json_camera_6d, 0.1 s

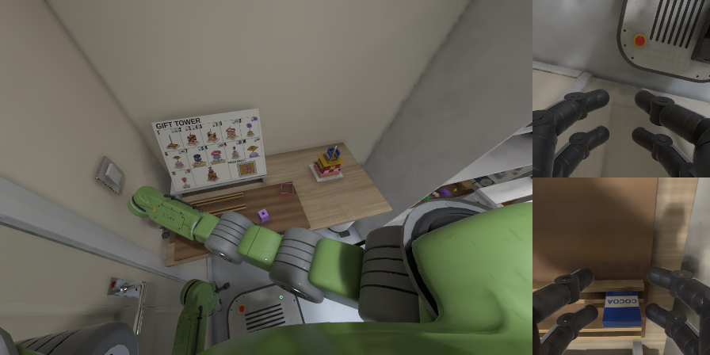R -369 186 758, -4 45 89, -97 19 -14, 44, tips 18 -30 147, 18 30 146, -18 29 147, -18 -30 146. L -225 524 769, 0 60 80, 43 73 -54, 21, tips 18 18 146, 18 -18 147, -18 -18 147, -18 18 147. Base. Head -14 53. Camera 1620, 0 -60 -80
{"right": {"position": [-0.369, 0.186, 0.758], "rotation": [0.234, 0.871, -0.432, -0.971, 0.190, -0.142], "gripper": 0.044, "thumb": [0.018, -0.030, 0.147], "index": [0.018, 0.030, 0.146], "middle": [-0.018, 0.029, 0.147], "ring": [-0.018, -0.030, 0.146]}, "left": {"position": [-0.225, 0.524, 0.769], "rotation": [0.904, -0.341, 0.258, 0.427, 0.726, -0.539], "gripper": 0.021, "thumb": [0.018, 0.018, 0.146], "index": [0.018, -0.018, 0.147], "middle": [-0.018, -0.018, 0.147], "ring": [-0.018, 0.018, 0.147]}, "base": [0.000, 0.000, 0.000], "head": [-0.242, 0.930]}

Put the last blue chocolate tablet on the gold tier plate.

{"right": {"position": [-0.368, 0.187, 0.758], "rotation": [0.234, 0.871, -0.432, -0.971, 0.190, -0.142], "gripper": 0.044, "thumb": [0.018, -0.030, 0.147], "index": [0.018, 0.030, 0.146], "middle": [-0.018, 0.030, 0.147], "ring": [-0.018, -0.030, 0.146]}, "left": {"position": [-0.225, 0.524, 0.769], "rotation": [0.904, -0.340, 0.258, 0.427, 0.727, -0.538], "gripper": 0.021, "thumb": [0.018, 0.018, 0.146], "index": [0.018, -0.018, 0.147], "middle": [-0.018, -0.018, 0.147], "ring": [-0.018, 0.018, 0.147]}, "base": [0.000, 0.000, 0.000], "head": [-0.242, 0.930]}
